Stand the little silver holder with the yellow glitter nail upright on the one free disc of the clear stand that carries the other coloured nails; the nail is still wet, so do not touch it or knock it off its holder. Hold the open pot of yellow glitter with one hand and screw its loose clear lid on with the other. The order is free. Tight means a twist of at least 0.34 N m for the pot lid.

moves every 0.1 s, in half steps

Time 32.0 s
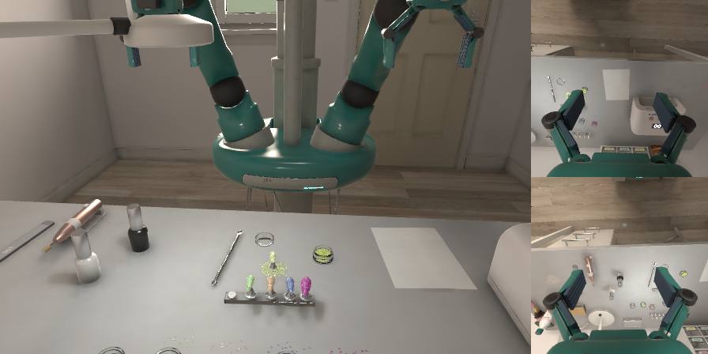C524 R455521415500600500599500490096e452485483 L559520395500600500599500490096e565499456

R501498502500500500494 L500496500500500500493
R504500500502504495500 L495502498
R511504499502508487488 L484510495498502501486
R520512498506518478500 L465522490494506501500
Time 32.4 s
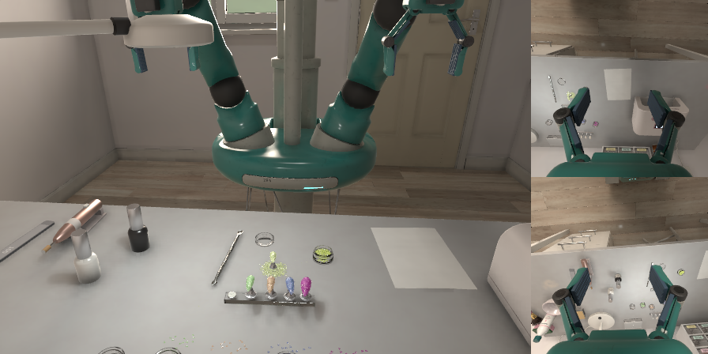C524 R457522415506600501599494485084e451486483 L557522394500600499599500489082e565498457

R530520497512528464493 L446538485489510501492
R537526493517534456500 L427552479488512502500
R538526490522538453493 L416560476487512505490
R535524489526538451500 L413564475485514506500
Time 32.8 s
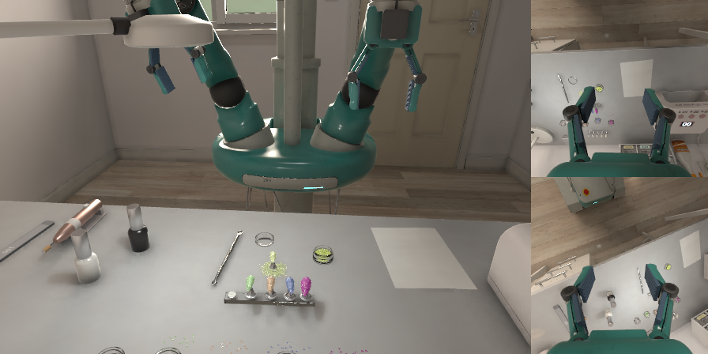C524 R465528413539592509585468458072e448490478 L541534389497600491598501480067e564493461

R531522490528538452493 L413564475484514504490
R524522486531538453500 L411562476484514504500
R518522483534536454493 L410564475485514506491
R512520480535534455500 L410564475485514506500
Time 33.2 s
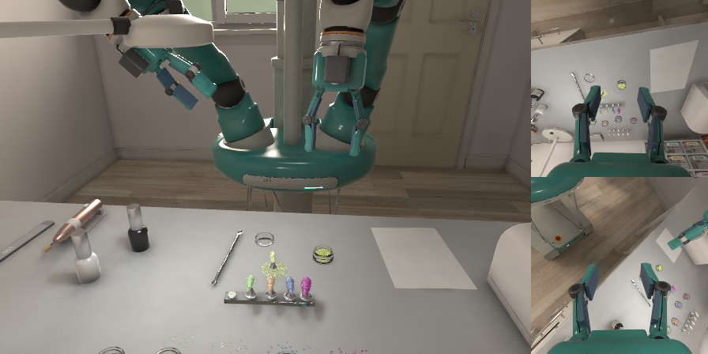C524 R470533409570570513556458429060e441498473 L522549384493598481595501470053e558495460

R505520476537534456493 L410564475484514504495
R498520476537534456500 L416560476484514504500
R490518474537532456493 L418558477485514506500
R483518470539532455500 L435546481489510504500
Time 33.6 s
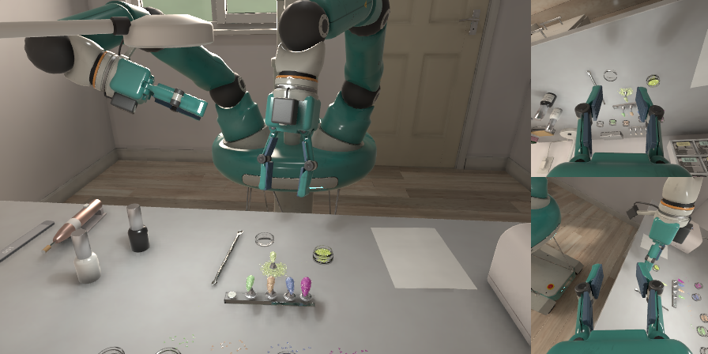C524 R469538403591540509523469408048e434508468 L504563379487595472592501460050e549501457

R475518468539532455496 L455532489492508502500
R466516468537530456500 L476514493494504501500
R463514470534528458500 L490502499497502502500
R466512476526522465500
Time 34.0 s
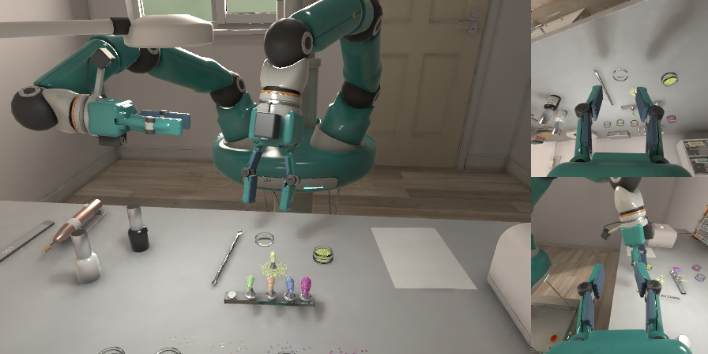C524 R461542397600508495495493400045e427519466 L499566377486594469591500458050e546503456

R474508482519516476500
R483504491511508487500
hold
hold
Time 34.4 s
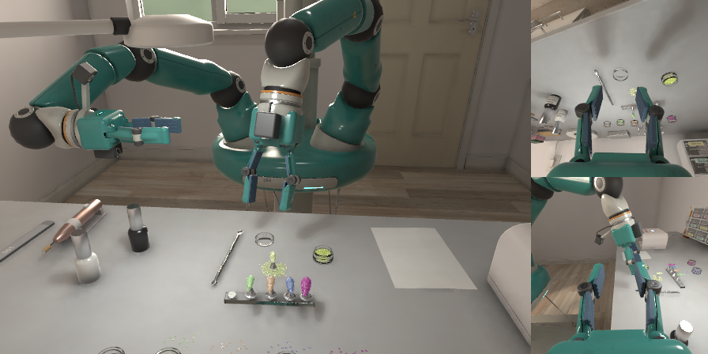C524 R458544395600500490490500400045e424523465 L499566377485594469591500458050e546503456

L501498502
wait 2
R501496502
R502494503 L501494502
hold
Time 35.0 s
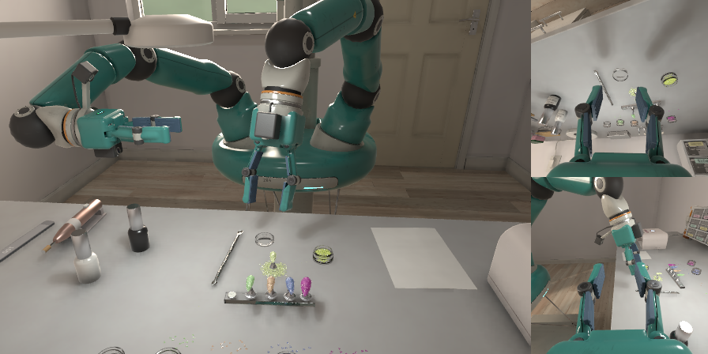C524 R459543395600500490490500400045e424523466 L499566377485594469591500458050e546503456

hold
hold
L499504498500500500495
L498514497500500500492
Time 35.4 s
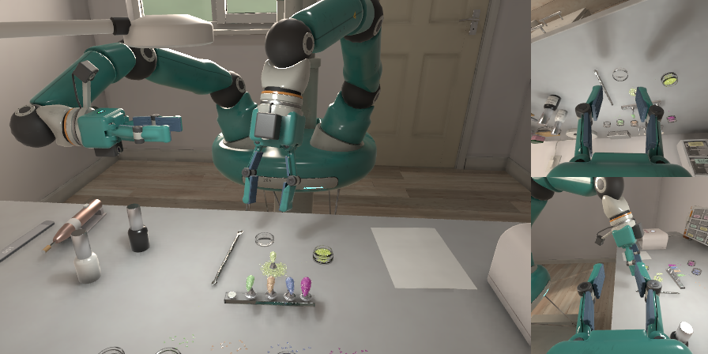C524 R459543395600501490490500400045e425522466 L499566377485594469591500458049e546503456

L497528490
L496538489
L495540487
L496536489
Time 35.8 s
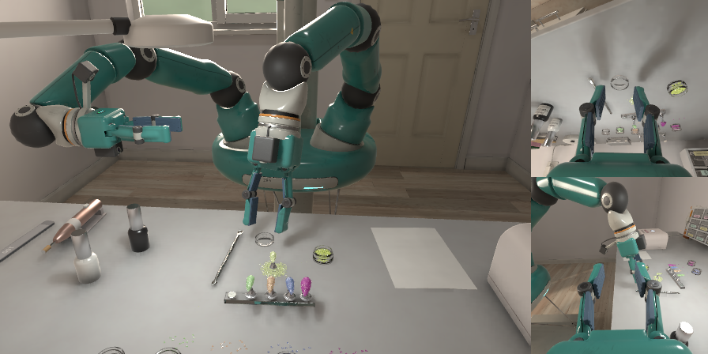C524 R459543395600501490490500400045e425522466 L498575374485594469591500458042e545508453

L498528492
L498518497
L499508498
L500504500
